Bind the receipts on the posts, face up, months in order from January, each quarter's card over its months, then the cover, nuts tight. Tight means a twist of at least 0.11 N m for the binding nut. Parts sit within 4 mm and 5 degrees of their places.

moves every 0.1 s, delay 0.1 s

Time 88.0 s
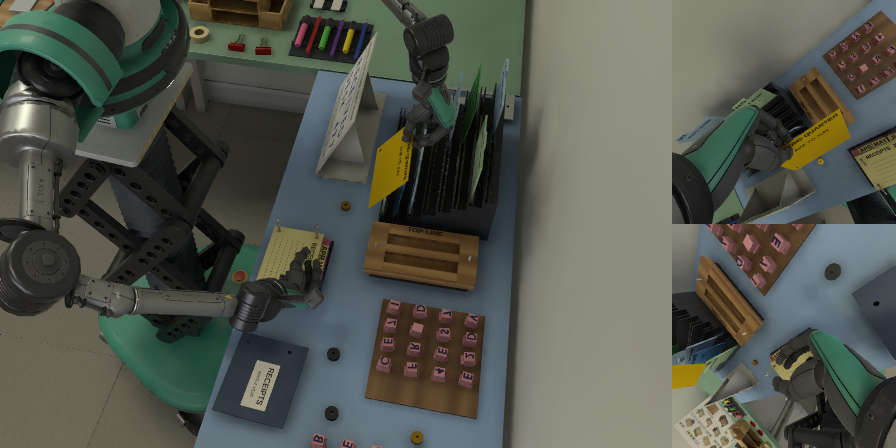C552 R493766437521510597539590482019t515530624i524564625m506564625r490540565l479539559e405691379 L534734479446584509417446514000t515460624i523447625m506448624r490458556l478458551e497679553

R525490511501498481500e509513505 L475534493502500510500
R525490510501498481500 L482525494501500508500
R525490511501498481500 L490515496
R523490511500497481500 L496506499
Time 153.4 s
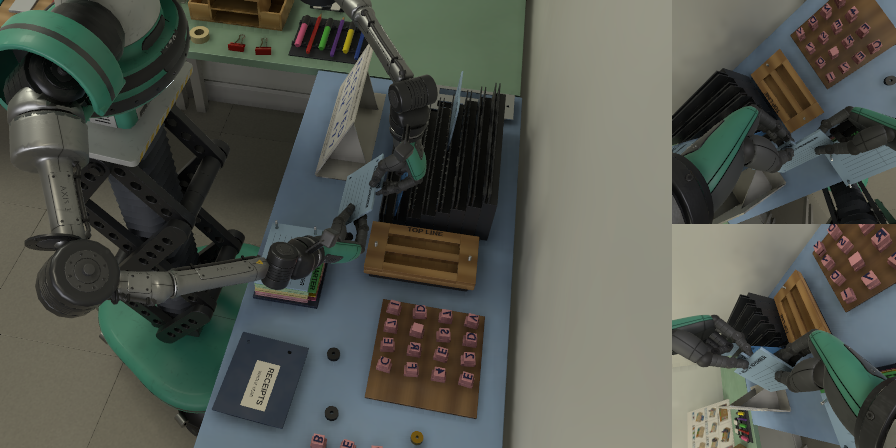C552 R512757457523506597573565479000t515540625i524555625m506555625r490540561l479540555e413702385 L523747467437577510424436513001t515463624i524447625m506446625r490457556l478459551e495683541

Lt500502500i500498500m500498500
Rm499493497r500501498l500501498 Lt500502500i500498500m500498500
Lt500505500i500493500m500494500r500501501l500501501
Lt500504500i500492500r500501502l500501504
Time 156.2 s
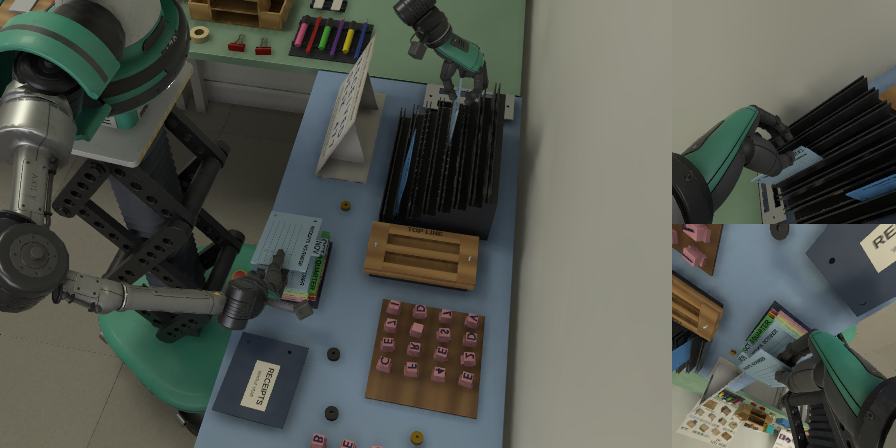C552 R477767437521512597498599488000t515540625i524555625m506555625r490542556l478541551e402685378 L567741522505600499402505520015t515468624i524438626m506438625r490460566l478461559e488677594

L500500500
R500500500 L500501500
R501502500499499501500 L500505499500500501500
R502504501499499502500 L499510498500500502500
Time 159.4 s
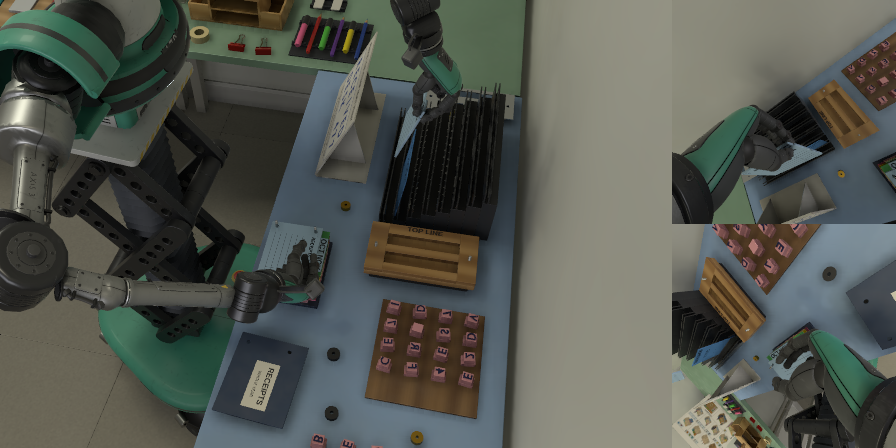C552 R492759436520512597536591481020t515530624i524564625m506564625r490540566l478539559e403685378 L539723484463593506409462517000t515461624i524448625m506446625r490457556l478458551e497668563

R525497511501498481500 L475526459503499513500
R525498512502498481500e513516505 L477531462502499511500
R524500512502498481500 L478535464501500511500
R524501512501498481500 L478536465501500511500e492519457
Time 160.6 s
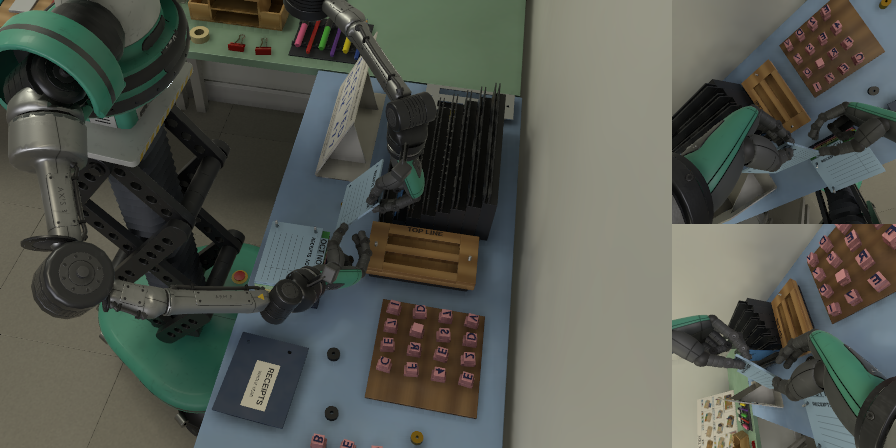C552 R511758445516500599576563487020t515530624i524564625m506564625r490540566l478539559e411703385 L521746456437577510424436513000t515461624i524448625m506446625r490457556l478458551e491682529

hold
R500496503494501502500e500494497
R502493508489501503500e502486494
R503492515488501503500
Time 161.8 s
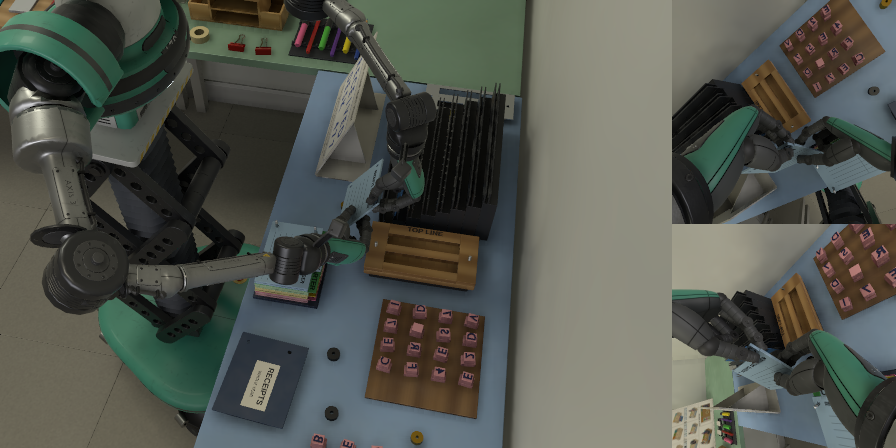C552 R513758455518517597573563475003t515538625i524555626m506556625r490540566l478539559e418696384 L521747456437577510424436513000t515461624i524448625m506446625r490457556l478458551e491682529

Rt499500500i499499500m500495500
Rt500505498i499498499m500499499
Rt501511496i499496498m500498498r500500498l501500498
Rt501515495i499494498m500496497r500500497 Lt502490497i498505498m500505498
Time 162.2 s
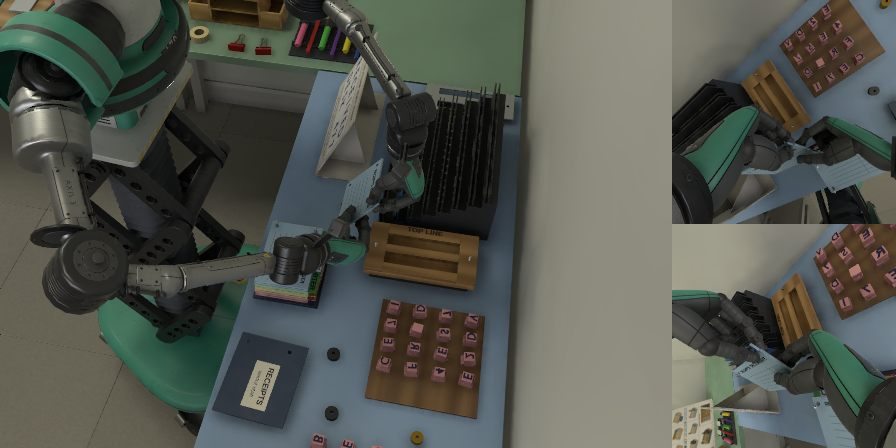C552 R513758455518517597573563475001t515539624i524554626m506554625r490540565l479539559e418696384 L521747456437577510424436512000t515461624i524448625m506446625r490457556l478458551e491682529

Rr500500497l501500497 Lt501497499i499502499m500502499
Ri498493498m499494497r500500497 Lt500501500i500499500m500499500
Ri498493497r500500497l501500498 Lt500501500m500498500
Rr500500497l500500498 Lt500501500i500498500m500498500
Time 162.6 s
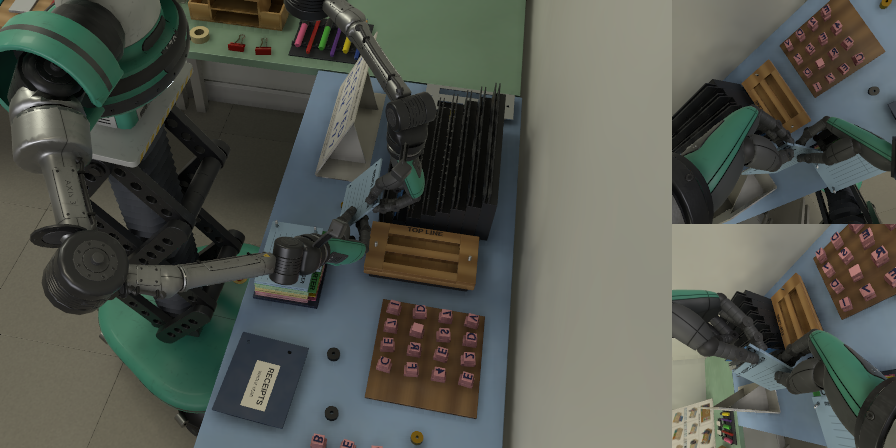C552 R513758455518517597573563475000t515539624i523553626m506554625r490540561l479539556e418696384 L521747456437577510424436512003t515463625i524447625m506445625r490457556l478458551e491682529

Lt500502500i500497500m500498500
Rr500501497l500500498 Lt500505500i500493500m500495500r500501501l500501501
L500500500i500493500m500495500r500501502
Rr500501498l500501498 Lr500502506l500501504
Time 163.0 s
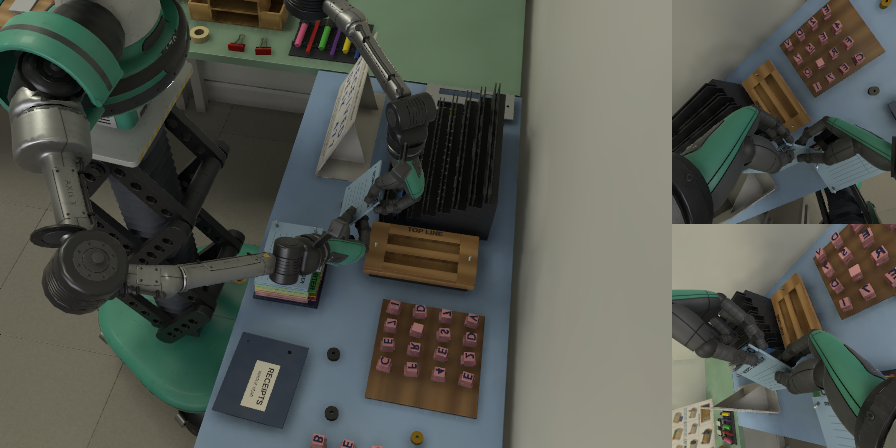C552 R513758455518517597573563475000t515539624i523554625m506554625r490541558l479540553e418696384 L521747456437577510424436512012t514468625i524441625m506440625r490458557l478459551e491682529

Lr500501504l500501504
Rr499501498 L501498500r500501507l501501506
L508490499r500501505
R498500500r500501499l500501499 L515483500500500499500r500501503l501501503
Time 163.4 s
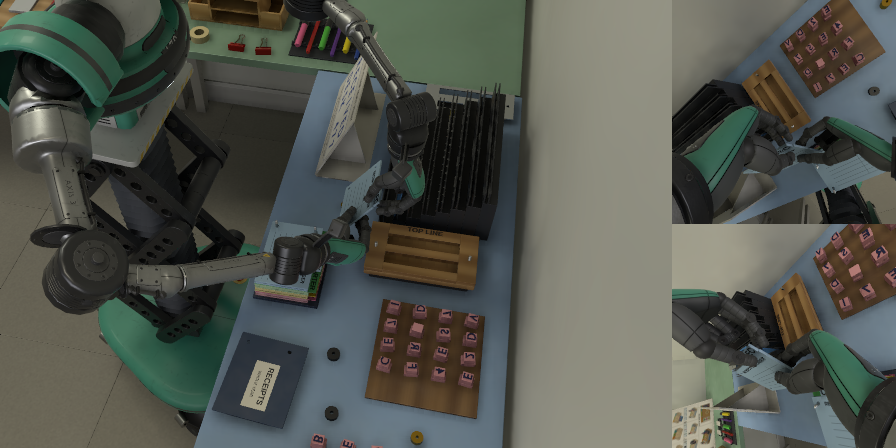C552 R513758456518517597573563475000t515539624i523554625m506554625r490542556l478541552e418696384 L522745456437577510424436512015t515469625i524438625m506439625r490460564l479460558e491681528

R491504497501501504500 L518485512499501493500r500500502
R483508494502502508500 L517492526498501486500l500500501
R477506491503502513500 L515499536496501482500
R475499489504502516500 L511503538496501482500e513491557
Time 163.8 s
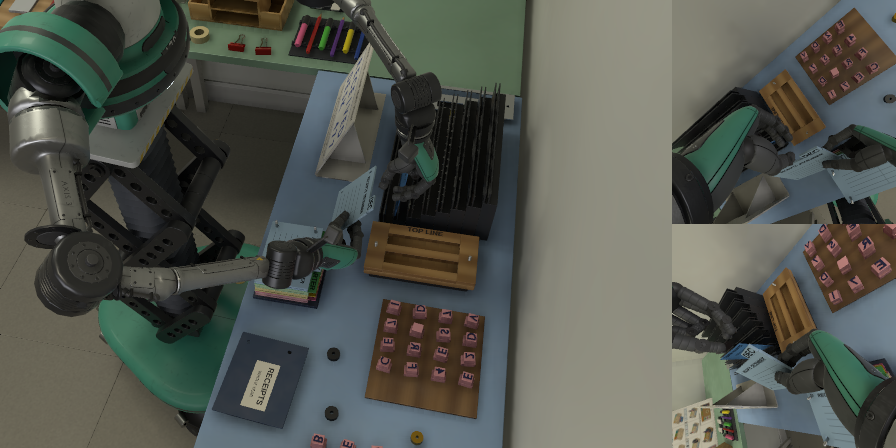C552 R507760453519516597566571476000t515539624i523554625m506554625r490542556l478541551e415694382 L530742464451587509415450515015t515469625i524438625m506439625r490460566l479461559e496678541

R475495486504503518500 L510506537496500482500e507491553
R475494485504503519500 L509507536497500482500
R475494484505503519500 L509507536497501482500
R474496484505503520500 L509508536497501483500
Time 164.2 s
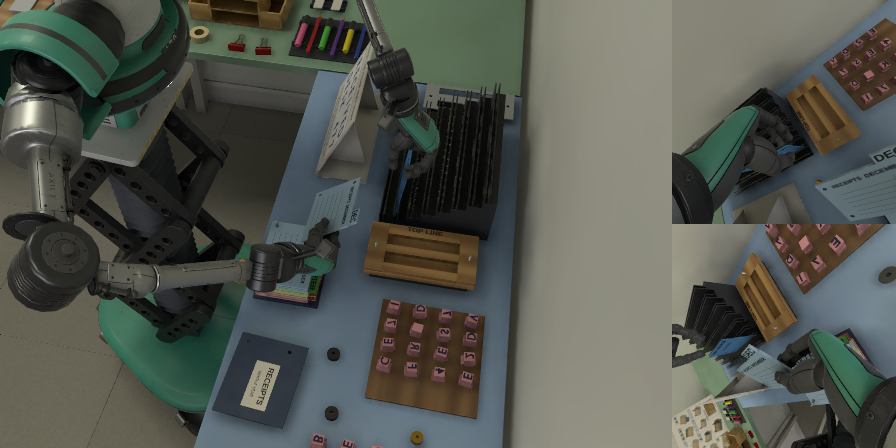C552 R497758447520515597544587478000t515539624i523554625m506554625r490542556l478541551e409685379 L535745479475597504405475517015t515469625i524438625m506439625r490460566l479461559e497675562

R473498485505503520500 L509510537497501483500
R473501486504503519500 L509514536497501483500e492502538
R472509486505502519500 L508516530497501485500
R472517485505502519500 L506515522498501489500
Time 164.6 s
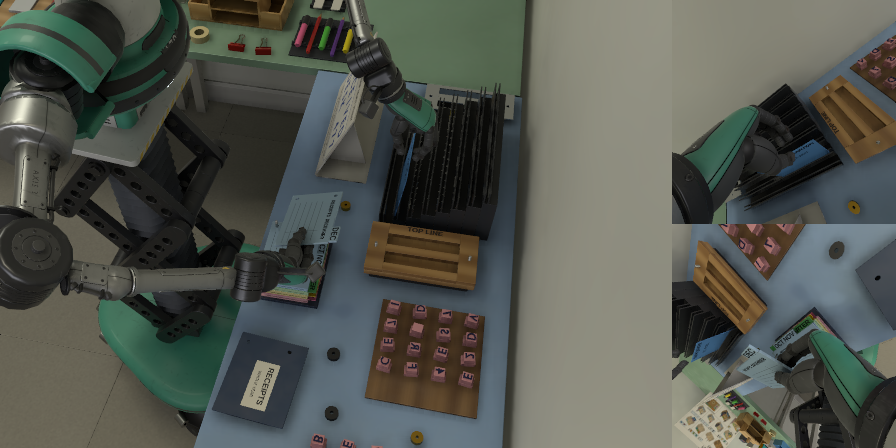C552 R485759441521514597517597483000t515539624i523553625m506554625r490542556l478541551e403682378 L540750493499600500402499519015t515469625i524438625m506439625r490460566l479461559e494676578

R476522487504502516500 L503511513499500493500
R482521490503502512500 L501505505
R489514495502501507500
R496507498501500503500
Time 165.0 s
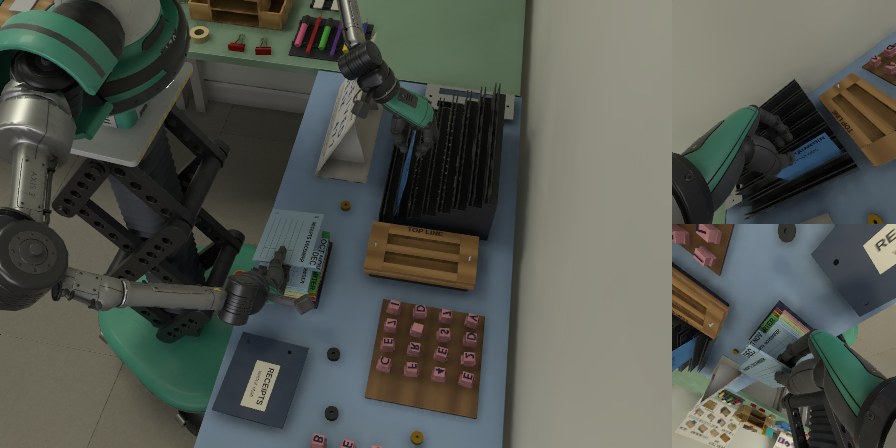C552 R477767437521512597499599488000t515539624i523553625m506554625r490542556l478541551e402683378 L541753497505600499402505519015t515469625i524438625m506439625r490460566l479461559e493678581

R499502500500500501500 L500500501
R500500500
hold
hold
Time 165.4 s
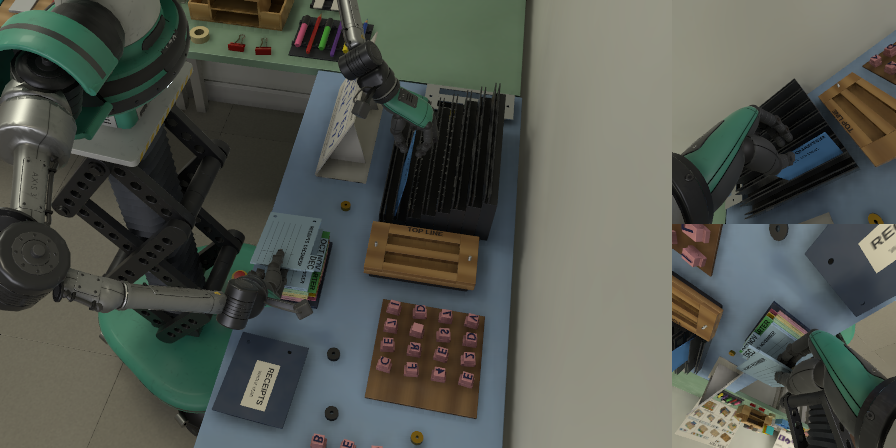C552 R477767437521513597498599488000t515539624i523553625m506554625r490542556l478541551e402684378 L541753497505600499402505519015t515469625i524438625m506439625r490460566l479461559e493678581

R501503500500500501500 L501504500500500501500
R502505501500499503500 L502508500
R502505501 L501511500500500501500
R501503501498500501500 L500512501t500496500i500503500m501503500
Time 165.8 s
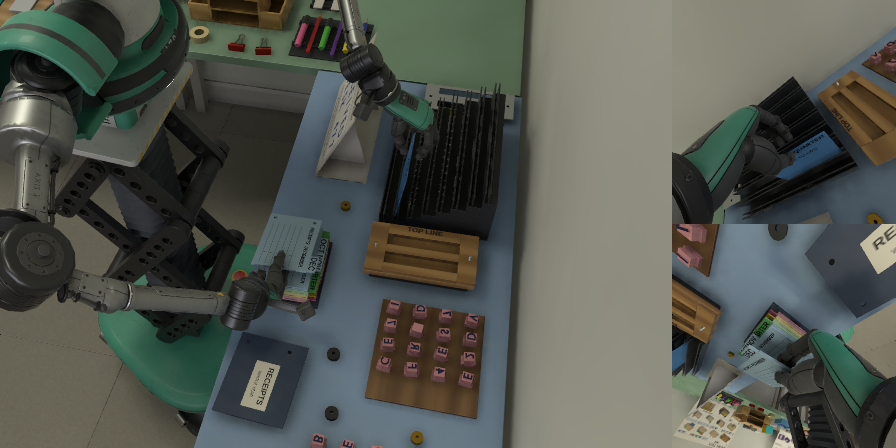C552 R478769437520513597495599488000t515539624i523553625m506554625r490542556l478541551e404684378 L542756497504600499402504519015t515469625i524438625m506439625r490460566l479461559e493680580

R500502501496500501500 L494514502t500494500i500505500m501505500
R500500502494500501500 L490514502t500494500i500505500m500505500
R500500503492500501500 L490510502t500494500i500505500m500506500
R500500502492500501500 L494505501t500495500i500505500m500506500
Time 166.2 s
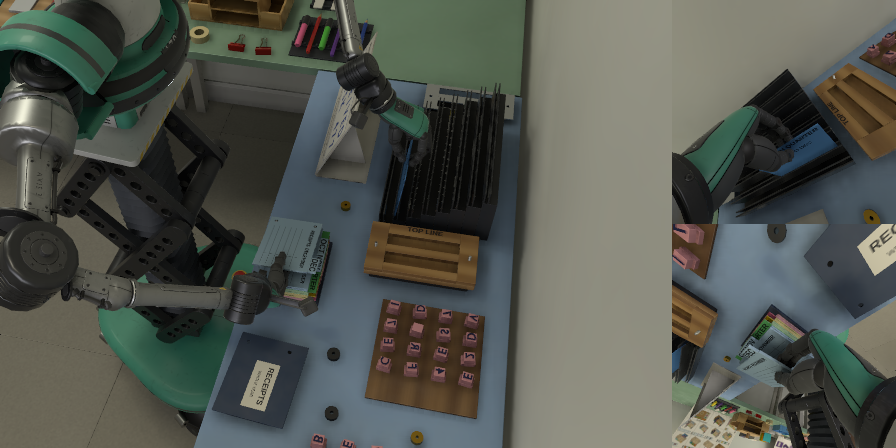C552 R478770438520521596494598480000t515539624i523553625m506554625r490542556l478541551e405683378 L539761497504600499402504520003t515462625i524444626m506444626r490460566l479461559e493682581

R500500501495500501500 L498502501t500495500i500505500m500505500
Lt501496498i499502499m500502498r500500499e501497499
Re503497500 Lt501490496i499503498m499503497r500500498l500500498
Lt502486494i499504497m499505496r500500497
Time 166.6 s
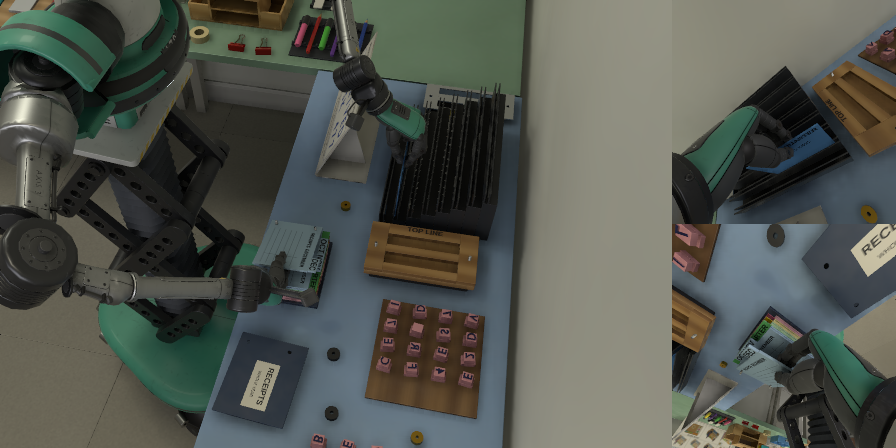C552 R478770438520526595493597475000t515539624i523553625m506554625r490542556l478541551e405682378 L538762498504600499402504519000t515460624i524446625m507447625r490459565l479461559e493682581

Li499505498r500500497l501500497
Lm500506497r500500497
Rt501510497i499496499m500496498 L500498500t501489496i498506498r500500497l501499498
R500501501501500500500t500503499i500499499m500499499 L499490500r500500497l500500498
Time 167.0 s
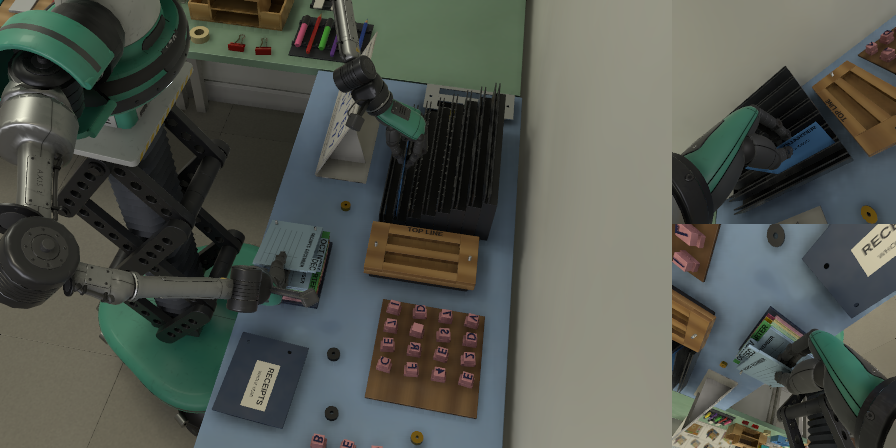C552 R478770438520525595493597475000t515539624i523554626m506554625r490542556l478541551e406682378 L538762498504600499402504519000t515459624i524446625m507446625r490460562l479460556e493682581

R500502501t500499500i500501500m500501500 L499480500
R500501500501500500500t500499500m500501500 L499465500r500500497l500500498
R500500499t500498500i500502500m500502500 L499456498501500502500
R498500491t500498500i500502500m500502500 L496462490502499507500e504479493
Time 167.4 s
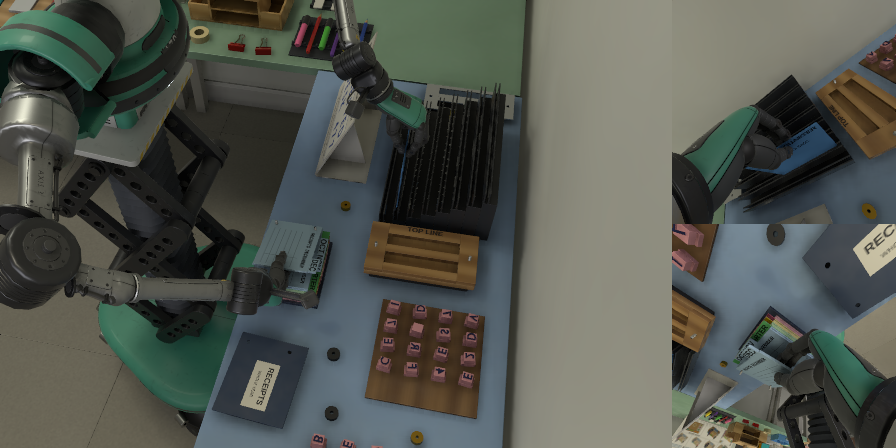C552 R478771438520524595493597477004t515537625i524555626m506556625r490542556l478541551e406682378 L538750497503600499402503519000t515459624i523446625m507446625r491460558l479460553e493677583

R496499483t500495500i500506500m500505500r500499501l500499501 L492475481503499513500r499499498l500499498
R497491477500500499500t500493500i500508500m500507500r500497503l501498503 L490489474503500517500
R500481479500499497500i500506500m500506500r500499506l501498505 L490498472503500518500
R509479491501498491500r500499505l500499503 L490504473503499518500r500498499l500499499
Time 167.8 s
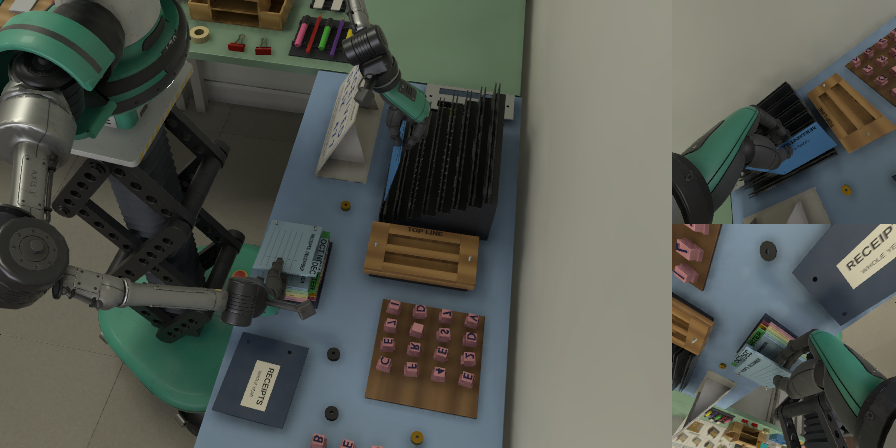C552 R477767430520524595495597477018t515531625i524563625m506563625r490540560l479539554e401681377 L533743488482598503403482518000t515459624i523446625m507446625r490459557l478459551e496673573

R518483505501497485500l500500502 L489504474503499518500
R523487512501497482500r500500502l500500502 L489504474503499518500
R524489512502497481500r500500502 L490505473503500518500
R524491511502498481500r500500502 L490505473503500518500
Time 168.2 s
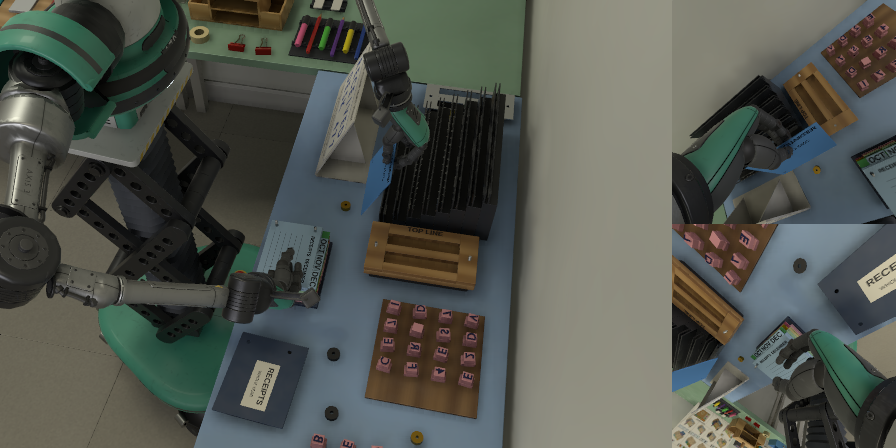C552 R486761433521518596519596478019t515530625i524564626m506564625r490540563l478539557e401682377 L528745478457590507411456516000t515459624i523446625m507446625r490457556l478458551e498676558

R524493511502498481500r500500502l501500502 L490505473503499517500
R524494511502498481500r500500502 L491504478503499514500e496506463
R524496512502498481500 L493503483502500511500e495504470
R524498512501497481500l500500501 L496501491501500506500
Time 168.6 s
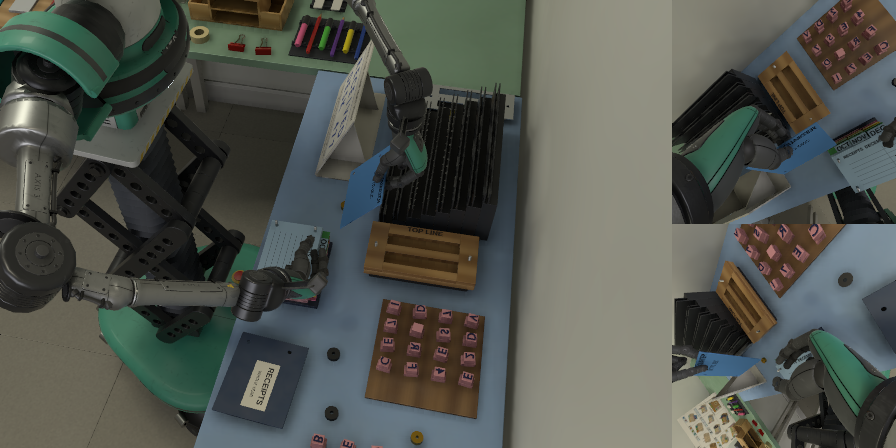C552 R496758438521510597545588482019t515530625i524564626m506564625r490540566l479539559e405686378 L523746468439578510423438513000t515459624i523446625m507446625r490457556l478458551e496680543

R525499512501497480500
R525501512502498480500 L500500500
R524502512502498481500
R520502510501499485500
